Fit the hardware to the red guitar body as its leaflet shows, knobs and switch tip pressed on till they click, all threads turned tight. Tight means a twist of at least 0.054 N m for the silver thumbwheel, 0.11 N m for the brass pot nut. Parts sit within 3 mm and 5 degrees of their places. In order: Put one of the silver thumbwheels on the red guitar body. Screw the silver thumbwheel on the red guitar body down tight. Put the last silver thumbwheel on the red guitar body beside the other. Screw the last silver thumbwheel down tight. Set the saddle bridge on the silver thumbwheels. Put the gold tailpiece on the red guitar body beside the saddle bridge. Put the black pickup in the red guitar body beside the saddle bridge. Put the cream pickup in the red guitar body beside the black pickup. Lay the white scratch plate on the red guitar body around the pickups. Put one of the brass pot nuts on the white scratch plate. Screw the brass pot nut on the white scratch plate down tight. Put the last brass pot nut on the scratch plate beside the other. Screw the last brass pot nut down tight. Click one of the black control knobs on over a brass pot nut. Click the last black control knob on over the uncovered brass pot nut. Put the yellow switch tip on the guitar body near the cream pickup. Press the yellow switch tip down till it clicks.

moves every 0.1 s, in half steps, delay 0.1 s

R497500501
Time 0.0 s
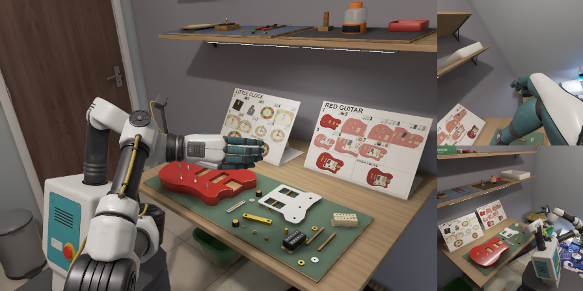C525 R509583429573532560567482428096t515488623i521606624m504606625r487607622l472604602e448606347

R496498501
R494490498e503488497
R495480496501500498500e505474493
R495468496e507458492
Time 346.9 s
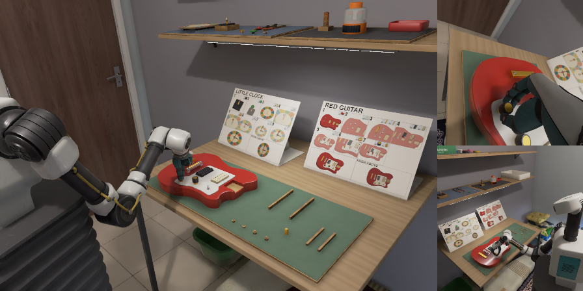C525 R453663540499600501488499599015t516529624i523560626m506558625r490543556l478542551e419642451

R505504498
R506502500
hold
R505500498t502526491m500492496
R508498496
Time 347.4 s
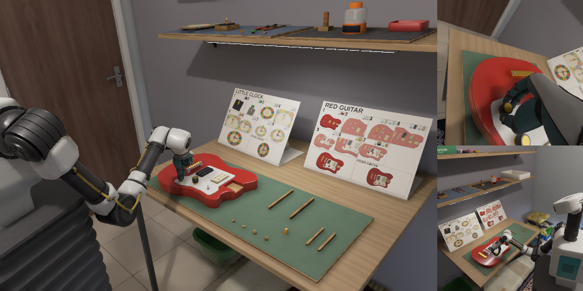C525 R453663540499600501488499599015t517529624i523560626m506557625r490543556l478542551e419642451

R505500498
R505502498
R503502497
R503504497t500526491
R505506498t500525491i498485494
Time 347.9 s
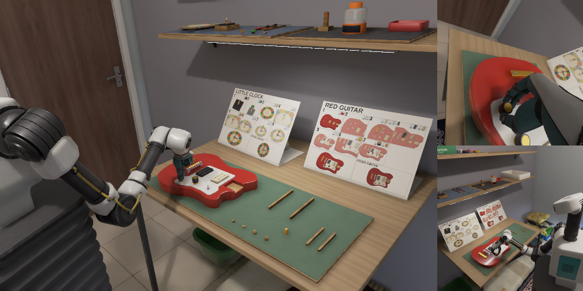C525 R453663540499600501488499599015t516529624i523560626m506558625r490543556l478542551e419642451

Rt500524492i498486495m499492497
R508504496t501526491i498485495
R508502495
R506500494m500492496
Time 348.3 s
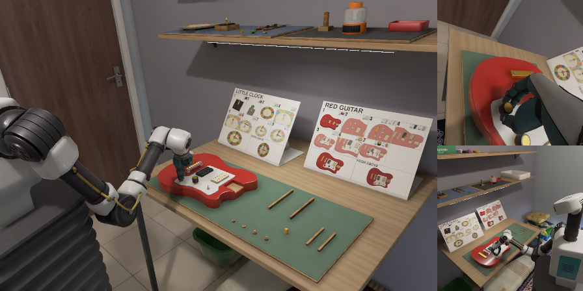C525 R453663540499600501488499599015t515529624i525560626m506558625r490543556l478542551e419642451

R506502496t501525491i496485494m500491496
R504504495
R504506495
hold
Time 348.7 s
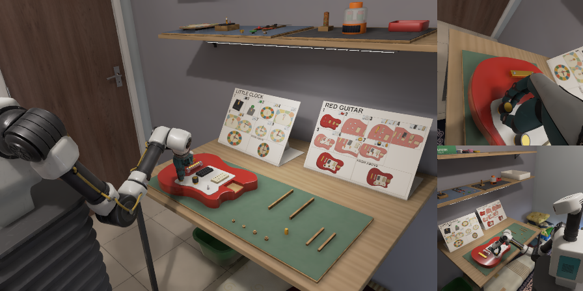C525 R453663540499600501488499599015t515530624i525560626m506559625r490543556l478542551e419642450

hold
R506504494
R507502492
R505504493
hold
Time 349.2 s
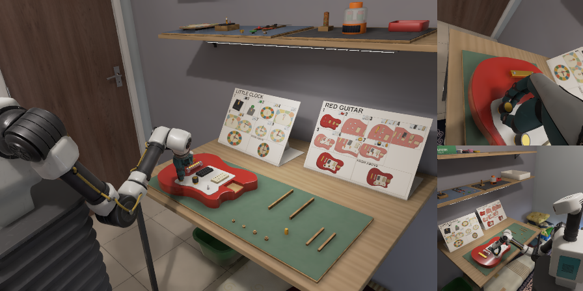C525 R453663540499600501488499599015t515530624i525561626m506559625r490543556l478542551e419642450

R503506492
Rt503524492m499490495
R505508493
hold
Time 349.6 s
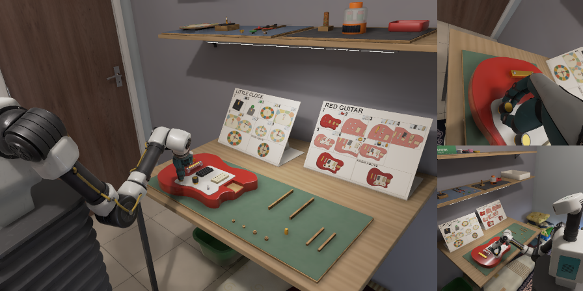C525 R453663540499600501488498599015t515530624i525560626m506559625r490543556l478542551e419642450

R506504489
R503504491
R502506494
hold
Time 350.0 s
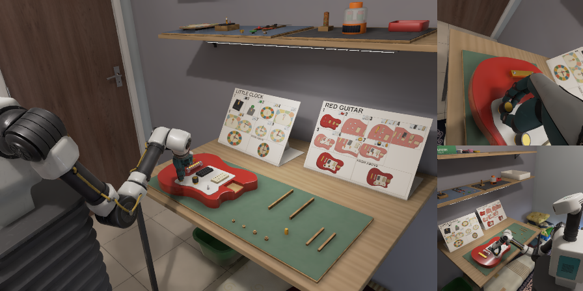C525 R453663539499600501488498599015t515530624i525561626m506559625r490543556l478542551e419642450

R502508494
hold
R503508492
R502506490i496483493
R501504492
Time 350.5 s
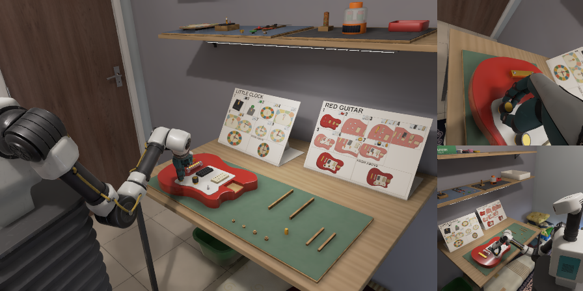C525 R453663539499600502489498599015t515530624i525561626m506559625r490543556l478542551e419642450

R502506494
hold
R502508494
hold
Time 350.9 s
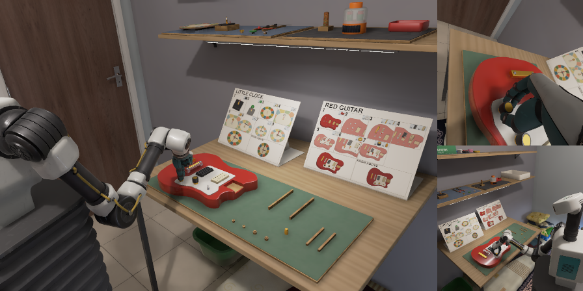C525 R453663539500600501489498599015t515530624i523561626m505559625r490543556l478542551e419642450

R503506492
R501506492
R500506494
hold
R499508496
hold
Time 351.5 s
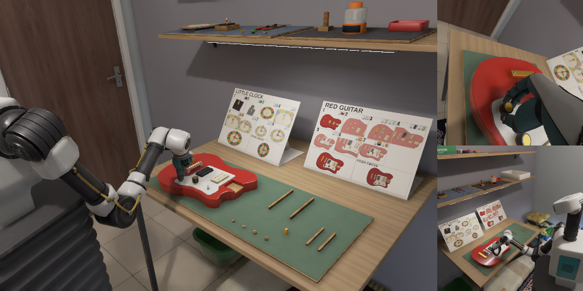C525 R453663540500600501489499599015t515530624i523561626m505559625r490543556l478542551e418642450

R500508494
R498506493
R500506494
R501506496
hold
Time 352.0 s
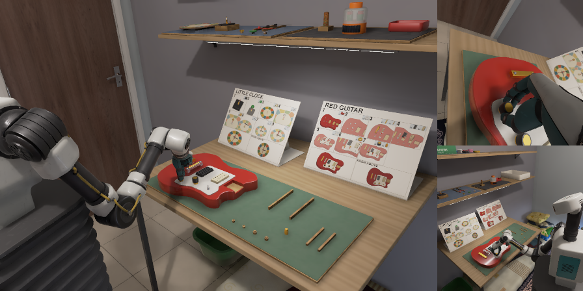C525 R453663540500600501489499599015t514530624i523561626m505559625r490543556l478542551e418642450

hold
R501508496
R499508496
R498504495
R496504494
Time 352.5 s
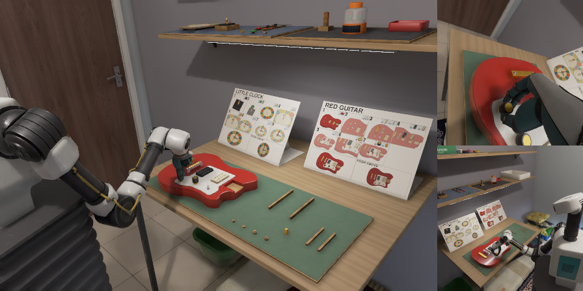C525 R453663540500600501489499599015t514530624i523561625m505559625r490543556l478542551e418642450

hold
R497500497
R499502497
R501504498
